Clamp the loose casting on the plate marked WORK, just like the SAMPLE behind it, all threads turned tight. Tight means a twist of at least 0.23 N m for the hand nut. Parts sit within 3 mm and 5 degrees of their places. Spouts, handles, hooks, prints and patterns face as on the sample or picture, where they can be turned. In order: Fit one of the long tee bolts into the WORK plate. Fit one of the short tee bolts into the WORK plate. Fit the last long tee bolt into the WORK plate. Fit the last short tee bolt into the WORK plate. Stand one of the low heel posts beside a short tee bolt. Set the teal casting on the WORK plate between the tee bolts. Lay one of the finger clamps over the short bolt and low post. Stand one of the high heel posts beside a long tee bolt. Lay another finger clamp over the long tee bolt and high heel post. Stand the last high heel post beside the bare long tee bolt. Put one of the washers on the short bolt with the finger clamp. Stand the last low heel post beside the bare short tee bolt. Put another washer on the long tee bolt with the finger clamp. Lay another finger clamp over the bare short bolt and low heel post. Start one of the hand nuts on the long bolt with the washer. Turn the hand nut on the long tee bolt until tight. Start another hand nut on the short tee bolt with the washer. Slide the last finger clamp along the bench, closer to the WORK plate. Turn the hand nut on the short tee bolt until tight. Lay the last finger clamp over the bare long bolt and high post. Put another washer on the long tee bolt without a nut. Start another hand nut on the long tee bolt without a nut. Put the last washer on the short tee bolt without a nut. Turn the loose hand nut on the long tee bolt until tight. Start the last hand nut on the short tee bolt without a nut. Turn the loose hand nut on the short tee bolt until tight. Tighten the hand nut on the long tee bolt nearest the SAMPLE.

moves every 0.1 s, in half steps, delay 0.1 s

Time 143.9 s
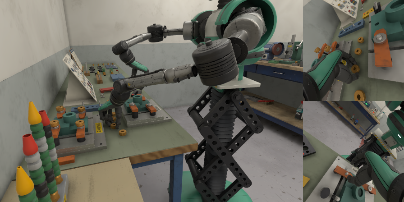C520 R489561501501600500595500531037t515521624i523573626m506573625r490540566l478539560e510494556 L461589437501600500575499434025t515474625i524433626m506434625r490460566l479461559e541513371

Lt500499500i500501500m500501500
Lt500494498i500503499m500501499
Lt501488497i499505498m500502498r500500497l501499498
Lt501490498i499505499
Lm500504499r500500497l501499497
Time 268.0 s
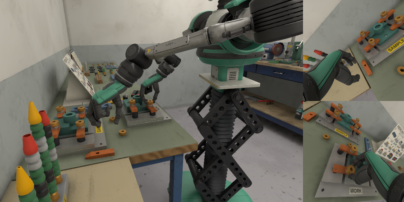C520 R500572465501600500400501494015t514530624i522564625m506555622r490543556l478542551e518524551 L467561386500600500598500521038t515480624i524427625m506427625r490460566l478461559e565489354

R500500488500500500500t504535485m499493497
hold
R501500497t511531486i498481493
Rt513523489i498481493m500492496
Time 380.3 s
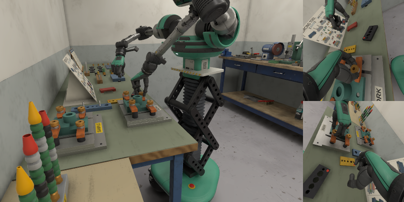C520 R456560545501600499486499401019t516523607i517571608m506544574r490540566l478539559e488492645 L489572499501600500573499432022t515473625i523435625m506435625r490458556l478459551e552470437

L498500501500528500500
L501500502500530500500
L500500500500532500500e525576469
L500500500500548500500e526602474
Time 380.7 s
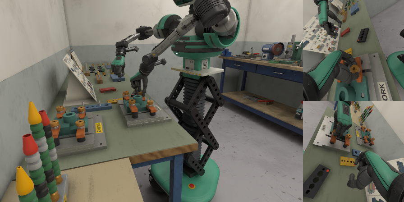C520 R456560545501600499486499401019t516523607i517571608m506544574r490540566l478539559e488492645 L489572499501600500556499417022t515473625i523435625m506436625r490458556l478459551e555480432

L502500499500570500500
L503500501502586499500
L501500502502598499500
L501500502500604500500
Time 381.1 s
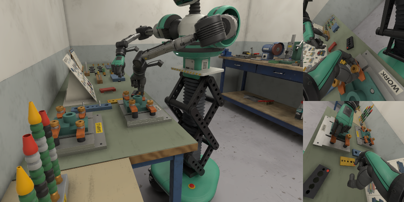C520 R456560545501600499486499401019t516523607i517571608m506544574r490540566l478539559e488492645 L489572499501600500499500400022t515473625i523435625m506436625r490458556l478459551e552497434

L501500502500606500500e430516557
L503500501500606500500i500504499r500499499
L502500499499604498500
L502500499497596499500e442494566
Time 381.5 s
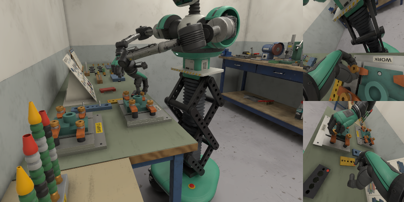C520 R456560545501600499486499401019t516523607i517571608m506544574r490540566l478539559e488493645 L489572499501600501429502430022t515473625i524435625m506435626r490457556l478459551e538500447

L502498499498578501500
L502498499498556501500t500492498i499502499m500504498
L502500499497532499500t500499500i500501500m500501500
L502500499497514499500t500501500i500499500m500499500
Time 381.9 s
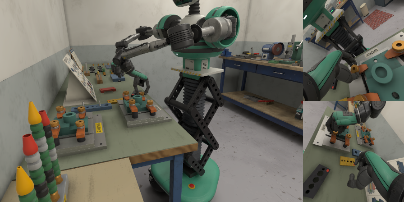C520 R456560545501600499486499401019t516523607i517571608m506544574r490540566l478539559e488493645 L489572499501600501407502464023t515473625i524435625m506435625r490457556l478459551e533499454

Lt499501500i500498500m500498500
L499500498498502501500t499501500i500497500m500497500
Lt499502500i500497500m500497500
Lt500504499i500496500m500495500r500502502l500501502
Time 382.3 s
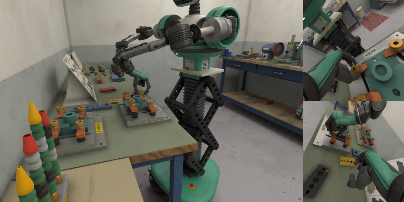C520 R456560545501600499486499401019t516523607i517571608m506544574r490540566l478539559e488493645 L490572499501600501405502468028t515476625i524433625m506433626r490457556l478459551e532499455

Lt500502499i500498500r500501504l501503503
Lm500498500r500503505l500502505
L500500500498486501500t500499500r500501506
L500500500499464503500i500499500l500500502e515496476
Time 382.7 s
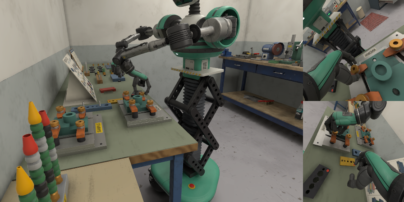C520 R456560545501600499486499401019t516523607i517571608m506544574r490540566l478539559e488493645 L489572499501600500407501464033t515478624i524430625m506429626r490460561l478461556e532499455

L502500499499438503500r500499503l501500502
L502498499499414503500r500500502
L502498499501400502500r500500502l501500502e559500433
L500498500503396501500l500500502
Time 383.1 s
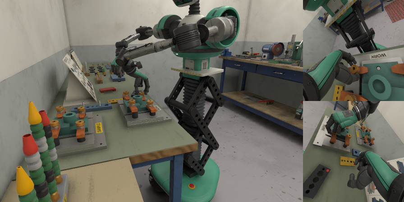C520 R456560545501600499486499401019t516523607i517571608m506544574r490540566l478539559e488493645 L489572499500600499435499424033t515477624i524429625m506429626r490460565l479461558e538500447

L500500500503396501500r500500501e570488438
L501500502501396502500
L500498500501400502500e562470455
L501498502502408503500
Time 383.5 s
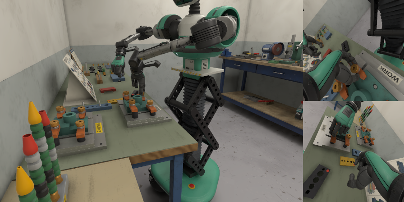C520 R456560545501600499486499401019t516523607i517571608m506544574r490540566l478539559e488492645 L489572499501600499516499401033t515477624i524429625m506429626r490460566l478461560e555495432

L500498500501418502500e522438486
L501500502501436502500
Re498500501 L499498503501450502500e490430511
L501498502501456502500e483432518
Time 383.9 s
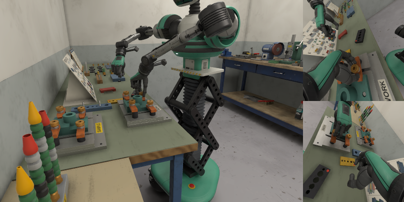C520 R456560545501600499486499401019t516523607i517571608m506544574r490540566l478539559e488492645 L489572499500600499558499419033t515477624i524429625m506429626r490460566l478461560e558485430

L502500499502458499500
L503500501502454499500
L503502501500438500500e525560477
L498498497499424503500
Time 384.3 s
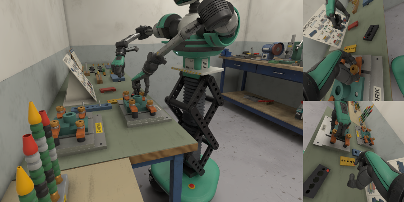C520 R456560545501600499486499401019t516523607i517571608m506544574r490540566l478539559e488492645 L490572499501600499582499443033t515477624i524429625m506429626r490460566l478461560e557479431

L496498498499412503500
L494494499501402502500e476556515
L497498499501396502500
L498498501498394501500e437546546
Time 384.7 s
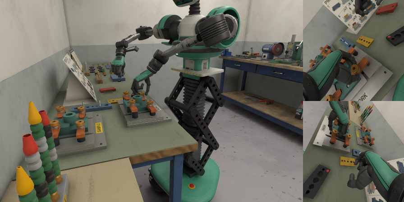C520 R456560545501600499485499401019t516523607i517571608m506544574r490540566l478539559e488492645 L489572499500600500599500517033t515477624i524429625m506429626r490460566l478461560e555496432

L500502500498394501500
L500500500500394500500e436550563
L500500500500394500500e441544567
L501500502499396498500e441526571
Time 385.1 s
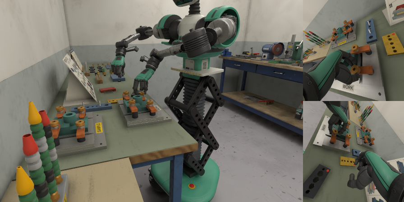C520 R456560545501600499486499401019t516523607i517571608m506544574r490540566l478539559e488492645 L489572498499600501565500576033t515477624i524429625m506429626r490460566l478461560e545505441

L502500503499410498500e453510559
L501500502499430498500t500499500i500499501m500501500e464494544
L502500499501454497500t500495500i500504501m500506500e475486528
L502498499501474497500t500495500e485484514
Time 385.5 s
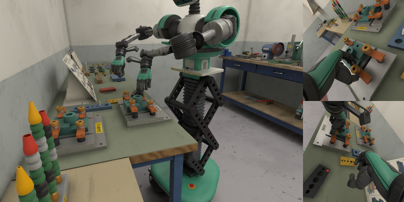C520 R456560545501600499486499401019t516523607i517571608m506544574r490540566l478539559e488492645 L489572499500600500507500600031t515476624i524429626m506431626r490460566l478461560e534506454

Lt500495500i500507500m500506500
L500500500500498500500t500501500i500507500m500506500
L500500500i500507499m500501499
L500500500500500500500t501490498m500504498
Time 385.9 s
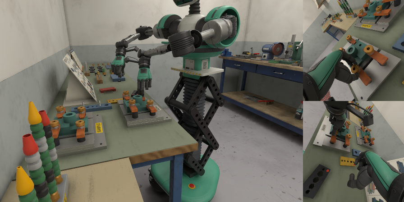C520 R456560545501600499486499401019t516523607i517571608m506544574r490540566l478539559e488492645 L489572498500600500503500600025t515476625i524436626m506436626r490460566l478461560e534506455

Lt502474492i498509496m499509495r500500497l501499498
Lt504465487i497514495m499514494
Lt503472490i497512495m499512495r500500497l501500497e506520498
Lt503474491r500500497l501500498
